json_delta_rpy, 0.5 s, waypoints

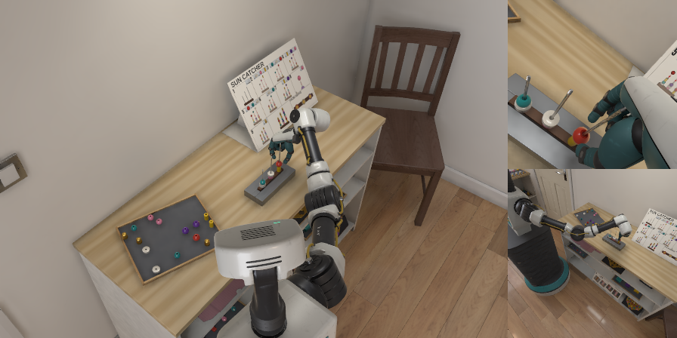R 529 -603 903, -4 14 -99, 97 24 0, 18, tips 14 24 124, 15 69 125, 6 45 65, -10 42 57, -22 40 52. Base. Camera -230 302 2063, 49 -50 -72, -71 -70 0

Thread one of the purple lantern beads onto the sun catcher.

{"arm": {"position": {"x": 0.0, "y": 0.3, "z": 52.7}, "thumb": {"thumb_x": 0.0, "thumb_y": -0.2, "thumb_z": -0.7}, "middle": {"middle_x": 0.0, "middle_y": -0.2, "middle_z": 7.1}, "ring": {"ring_x": 0.1, "ring_y": -1.4, "ring_z": 5.8}, "little": {"little_x": 1.4, "little_y": -1.3, "little_z": 7.1}}, "base": {"forward": 0.3, "left": 0.9, "turn_left": 0.0}}
